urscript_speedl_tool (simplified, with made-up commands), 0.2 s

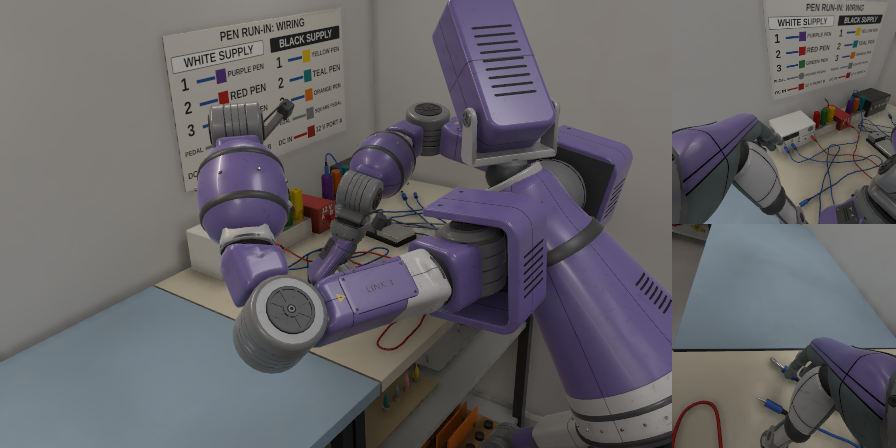R -17 616 1019, 26 96 -6, -92 23 -31, 49, tips 15 3 125, 15 90 126, 6 43 74, -10 40 66. L -135 379 1002, 37 87 33, 67 0 -74, 96, tips 15 12 123, 21 -106 124, 4 -106 125, -13 -107 122. Base. Camera 1456, -2 40 92, 100 5 0

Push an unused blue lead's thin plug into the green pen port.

right: speedl(in_tool([-0.008, 0.000, -0.001, -0.04, -0.02, 0.00]), a=5)
right: rq_move(125)
right: set_thumb([0.000, 0.000, 0.000])
right: set_index([-0.003, -0.013, -0.018])
right: set_middle([0.000, 0.000, 0.000])
right: set_ring([0.000, 0.000, 0.000])
left: speedl(in_tool([0.000, 0.000, 0.000, 0.00, 0.00, 0.00]), a=5)
left: rq_move(0)
left: set_thumb([0.000, 0.000, 0.000])
left: set_index([0.000, 0.000, 0.000])
left: set_middle([0.000, 0.000, 0.000])
left: set_ring([0.000, 0.000, 0.000])
set_base([0.000, 0.000, 0.00])
